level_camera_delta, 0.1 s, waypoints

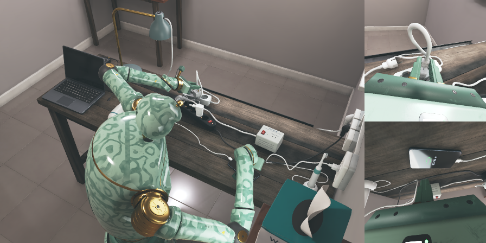R 287 1123 895, 30 82 49, -86 1 51, 0. L 59 1103 1417, 75 46 47, 52 1 -85, 20. Base. Camera 2029, -1 70 72, 100 2 0

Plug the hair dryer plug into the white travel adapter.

R500500500 L499502502499500500481 B500500500
